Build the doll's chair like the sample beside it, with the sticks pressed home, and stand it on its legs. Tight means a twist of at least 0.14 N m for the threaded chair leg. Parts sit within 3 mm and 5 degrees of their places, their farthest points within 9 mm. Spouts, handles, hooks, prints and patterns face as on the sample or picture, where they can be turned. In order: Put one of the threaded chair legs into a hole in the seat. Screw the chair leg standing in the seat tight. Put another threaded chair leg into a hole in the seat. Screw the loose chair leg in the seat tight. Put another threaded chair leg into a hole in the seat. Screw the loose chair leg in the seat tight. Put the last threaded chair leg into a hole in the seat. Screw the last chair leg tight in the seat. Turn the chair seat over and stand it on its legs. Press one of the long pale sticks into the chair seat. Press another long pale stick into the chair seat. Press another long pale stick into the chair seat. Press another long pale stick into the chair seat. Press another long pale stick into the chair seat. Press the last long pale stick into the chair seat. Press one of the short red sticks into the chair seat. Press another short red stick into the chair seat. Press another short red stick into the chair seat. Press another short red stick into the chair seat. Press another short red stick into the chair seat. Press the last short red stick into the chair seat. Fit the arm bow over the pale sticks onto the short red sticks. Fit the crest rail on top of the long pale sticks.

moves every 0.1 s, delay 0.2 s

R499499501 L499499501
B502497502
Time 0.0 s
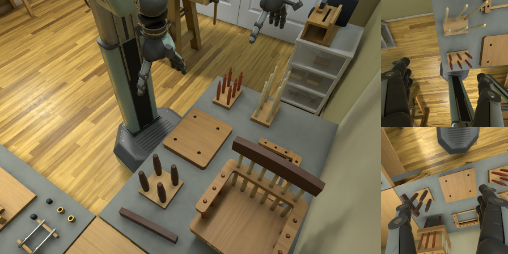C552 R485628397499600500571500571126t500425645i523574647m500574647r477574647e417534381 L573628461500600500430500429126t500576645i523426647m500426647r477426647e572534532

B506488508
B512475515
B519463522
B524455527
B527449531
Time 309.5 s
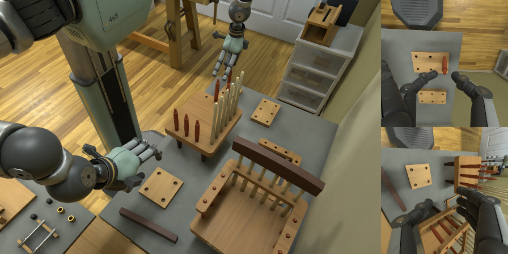C552 R480642332534576555541435565046t500468645i523532646m500532646r477531646e383576315 L550674468500600500557500582026t500523645i523397629m500479646r477399631e556569533

L499509501e502507497
Lt500495500m500505500e501503498
Lt500495500m500505500
Lt500495500m500505500
Lt500495500m500505500
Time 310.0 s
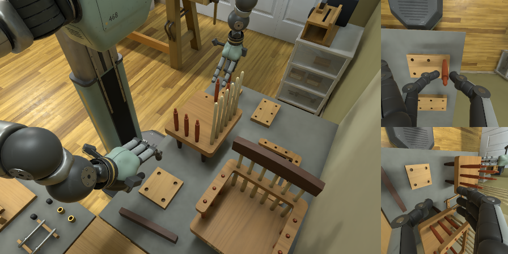C552 R480642332534576555541435565046t500468645i523532646m500532646r477531646e383575315 L549681468500600500556500583018t500519645i523397629m500483647r477400631e557573531

Lt500499499m500502499
L500496501t500495498i500501501m500510496r500499499
L499491501t500489495i500505504m500518491r500502502
L499481501t500486493i500508506m500522489r500505504
L499471500m500520490r500507505
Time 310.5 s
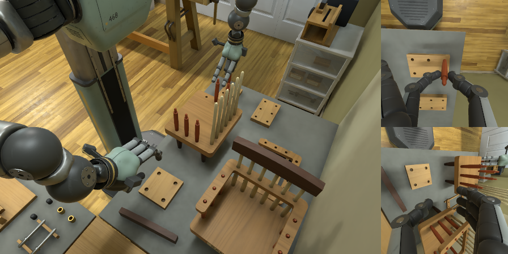C552 R480642332534576555541435565046t500468645i523532646m500532646r477531646e383575315 L550680468500600500557500582010t500515645i523398629m500487647r477400632e557573531

L499461500t500486494i500506505m500521490r500507505
L499454501i500507504r500507505
L499451501i500507504r500507504e492477507
L499451500i500507504r500506504e492471503
L498452497i500507504r500505503e492466499
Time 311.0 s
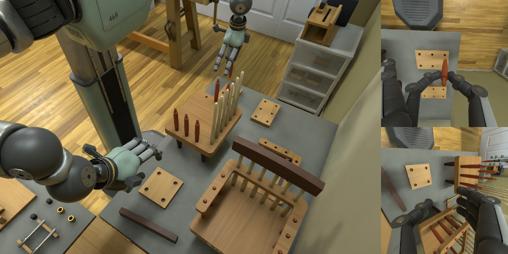C552 R480642332534576555541435565046t500468645i523532646m500532646r477531646e383575315 L550663468500600500557500582008t500514644i523408638m500488646r477409638e554566536

L494457491500500501500i500507504r500504502e494466492
L487471479i500507504r500502501e502473477
L479484465i500505503r500502501e509475460
L472495453r500502501e513478444
L468501446499500500500e512483434
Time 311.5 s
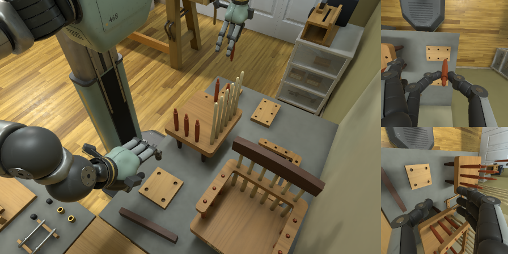C552 R479641332534576555541435565046t500468645i523532646m500532646r477531646e383576315 L547640463500600500557500582008t500514644i523419644m500488646r477417643e551550533

L465504443e510489430
L466504444e504492430
L467504447498500501500e497495433
L470503452i500500499r500502501
L478502464
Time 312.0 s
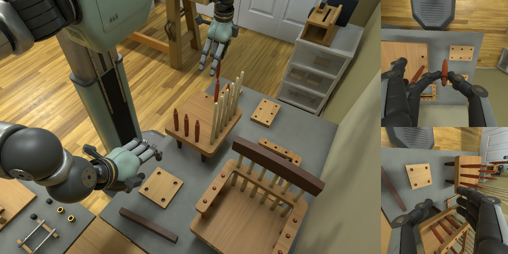C552 R480642331534576555541435565046t500468645i523532646m500532646r477531646e383576315 L530640433500600500557500583008t500514644i523422645m500488646r477419644e556541497

L486501477
L493501490
hold
L500499502499501500500
hold
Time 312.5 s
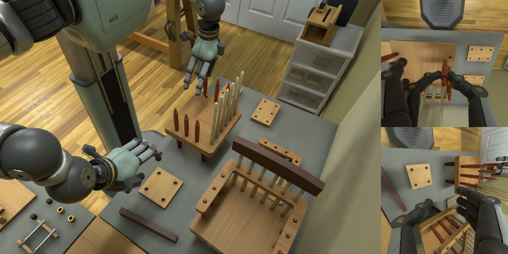C552 R479642331534576555541435565046t500468645i523532646m500532646r477531646e383576315 L520641416499600499556501583008t500514644i523422645m500488646r477420645e554541476

hold
L502501505
L504503509
L505504511
L504504510
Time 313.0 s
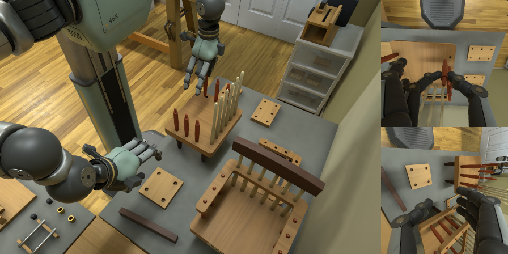C552 R479642331534576555541435565046t500468645i523532646m500532646r477531646e383576315 L520641416499600498557502582008t500514644i523422644m500488646r477420645e554541477

L502507507
L500510503
L499511501
L499510501e501504495
L500506502
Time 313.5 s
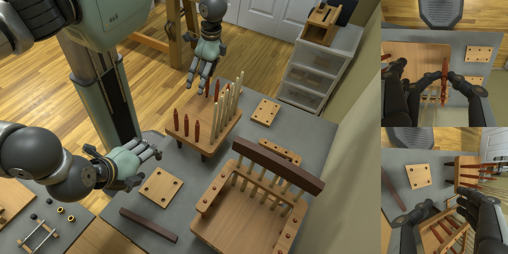C552 R479642332534576555541435565046t500468645i523532646m500532646r477531646e383576315 L522645420499600498557502582008t500514644i523422644m500488646r477420645e556543480

hold
hold
hold
L499500501t500490496m500516493
L500501501t500497499m500506498
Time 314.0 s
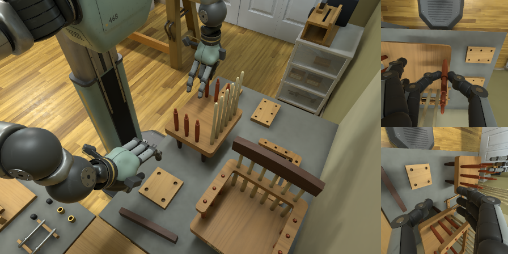C552 R479642332534576555541435565046t500468645i523532646m500532646r477531646e383576315 L522648420499600498557502582008t500514644i523422644m500488646r477420645e556545478

L500503501t500501500m500499500
L500504502
L499506502t500501500
L499508501t500501500m500500499
L499513502501499499500t500503500i500498499m500497500r500499499
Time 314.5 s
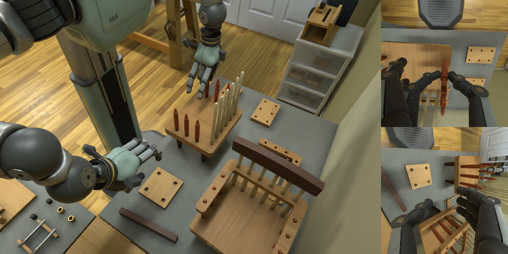C552 R479642332534576555541435565046t500468645i523532646m500532646r477531646e383576315 L522649419499600498557502582011t500515644i523422644m500486646r477420645e556545478

L498519503t500507500i500491496m500493500r500492495
L497524504t500507500i500487493r500486492
L497525504t500504500i500486492r500486492
L497524505500500499500i500487491r500487491e501515489
L498520504i500489492e500512490
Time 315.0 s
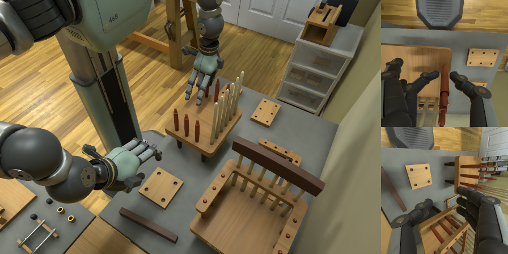C552 R479642331534576555541435565046t500468645i523532646m500532646r477531646e383576315 L521658420500600499556501583022t500521645i523414641m500481646r477413641e557551474

L498516503500500500500i500492494r500495496e501510494
L499512502r500496496
L499514503t500501500i500498498
L500515503r500497497
L500516503r500498498
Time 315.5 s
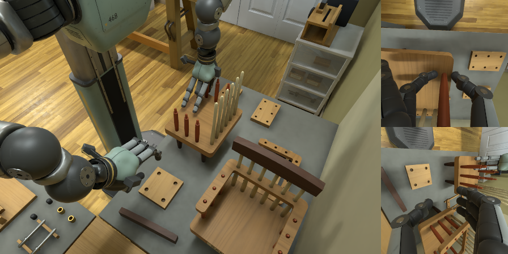C552 R479641332534576555540435565046t500468645i523532646m500532646r477531646e383575315 L520666421501600499556501583025t500522645i523398630m500479646r477400632e558556471

Li500497497
hold
R501500501 L501500501500500500500t500501500m500499500
Lr500497498
hold
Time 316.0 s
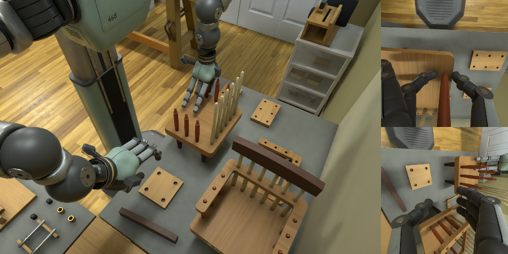C552 R479642332534576555540435565046t500468645i523532646m500532646r477531646e384575314 L520666420501600498556501583026t500523645i523400631m500479646r477402633e558556472

Li500497497r500496496
Lr500497497
hold
L500500501
L500499501
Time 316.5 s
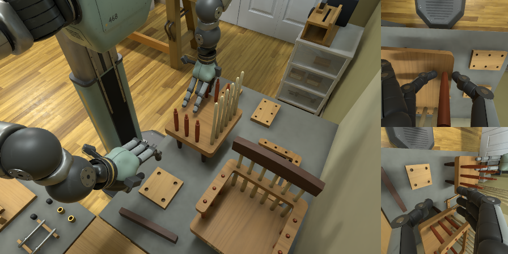C552 R479642332534576555541435565046t500468645i523532646m500532646r477531646e383576315 L521666420501600497556501583028t500524645i523399631m500478646r477399630e558556472

L500498501
L499496502
L499493502
L499484501
L500474501
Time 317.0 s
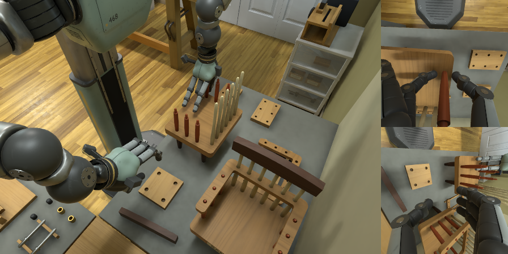C552 R479642332534576555541435565046t500468645i523532646m500532646r477531646e383576315 L521665420501600498556501583028t500524645i523399631m500478646r477398629e558555472

L500465501e495476510
L499457502e493471513
L499456501e492472514
L499459501e492476513
R500499501 L499468501e494483510
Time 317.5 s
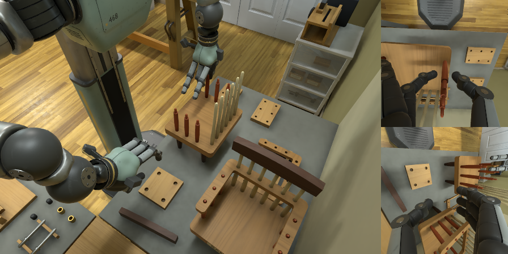C552 R479642332534576555541435565046t500468645i523532646m500532646r477531646e383575315 L521647420501600497556501583028t500524645i523399631m500478646r477398629e556545477

L500478501e495488507
L500489502e497494503
Le500498501
L500499501
hold
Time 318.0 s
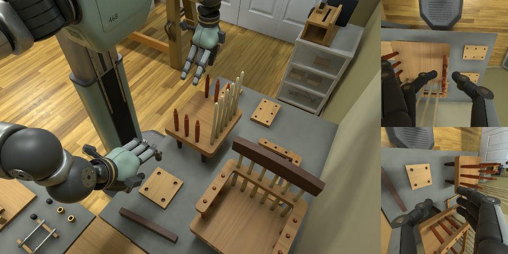C552 R480642332534576555541435565046t500468645i523532646m500532646r477531646e383576315 L521634420501600498556501583028t500524645i523399631m500478646r477398629e553536483

hold
Lt500504502i500499499m500496502r500502502
Lt500519505i500507505m500481504r500510507
Lt500535505i500516511m500466504r500520514
Lt500542500i500521512m500461500r500524514
Lt500536496i500513507m500466496r500519510
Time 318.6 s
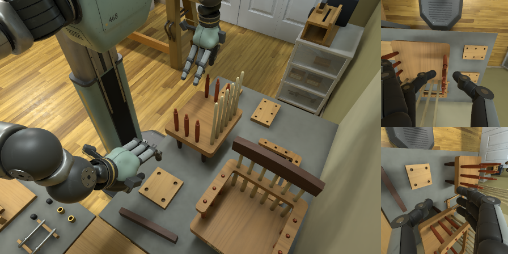C552 R480642332534576555541435565046t500468645i523532646m500532646r477531646e383575315 L521634420501600498556501583032t500526646i523400632m500476647r477399630e553536482

Li500505502
Lt500512496i500499498
Li500496497m500496499
Lt500502499i500499498m500500499r500502501
L505499504t500498499i500503498m500504500r500505501
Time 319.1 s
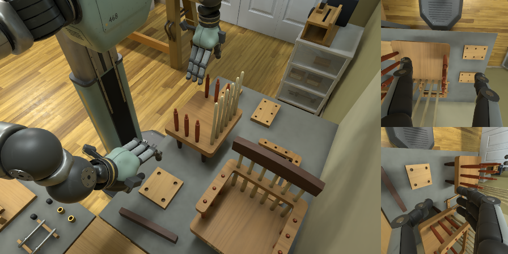C552 R479642332534576555541435565046t500468645i523532646m500532646r477531646e383575315 L521634420501600498556501583126t500573646i523427649m500428647r477425646e553536482

L512499507t500494499i500505497m500507500r500508500
L524498511t500491500i500508497m500509500r500510500
L536497515t500490499i500505497m500510499r500510499
L543499517500499500500t500491500i500506499m500510500r500510500
L546503515500499499500t500492500i500508500m500510500r500511500e504506524
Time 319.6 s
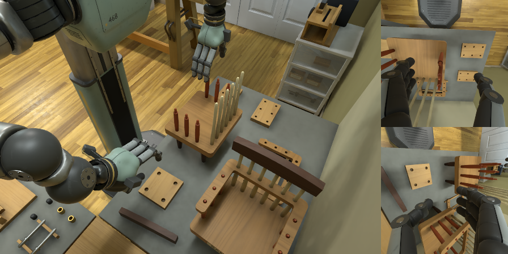C552 R479642331534576555541435565046t500468645i523532646m500532646r477531646e383575315 L526634422501600498556501583116t500568645i523435648m500434647r477434647e554537487

L544511507t500493500i500510500m500511500r500511500e504508512
L541519499499499499500t500494500i500511500m500512500r500511500e506513500
L538527493t500493499i500511500m500511500r500511500
L538530491500500498500t500493499i500511500m500511500r500511500
L537532489500500498500t500492500i500511500m500511500r500512500
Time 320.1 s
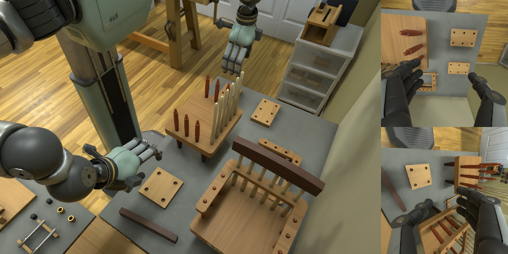C552 R479642332534576555541435565046t500468645i523532646m500532646r477531646e383575315 L550639427501600497555501583088t500557646i523448647m500451647r477451647e557542498

L535532486499499498500t500491500i500511500m500512500r500512500
L529532480t500490500i500512500m500510500r500506500
L522531474t500490500i500505500m500505500r500505500e501519465
L518532468499500498500t500491500i500505500m500503500r500504500
L515531465t500490500i500504500m500502500
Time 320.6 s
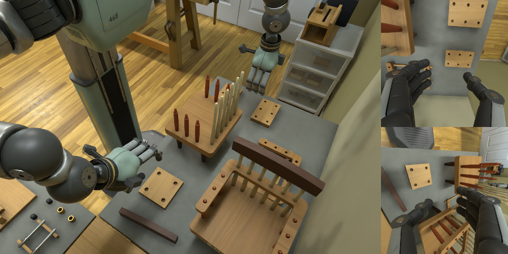C552 R480642332534576555541435565046t500468645i523532646m500532646r477531646e383575315 L570656419503600497554501584060t500546645i523465647m500468647r477467647e561553488

L514532464499499499500t500499500i500502500r500501500
L514531464499499499500t500489498i500507499m500507499r500507499
L514531464499500498500t500498500i500501500m500501500r500501500
L513531464499500498500t500495500m500499500
L511531470
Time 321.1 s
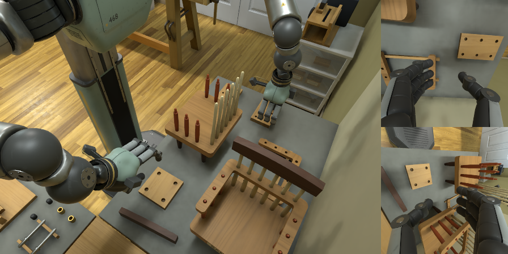C552 R479642331534576555541435565046t500468645i523532646m500532646r477531646e383576315 L579675400504600497554500584046t500536645i523471647m500472647r477471647e558566465

L508530477e479540467
L504525487e483535478
L501517496499499499500e490524489
L500508500
hold
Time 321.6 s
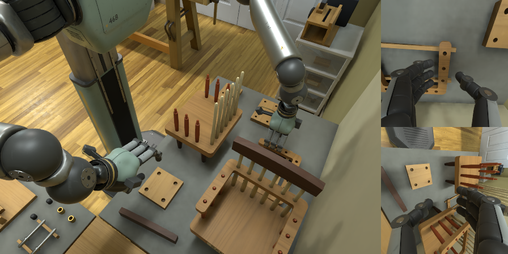C552 R479642331534576555541435565046t500468645i523532646m500532646r477531646e383576315 L585692385505600497553500585042t500531645i523471647m500471647r477472647e549585446

hold
hold
hold
hold
L500499503
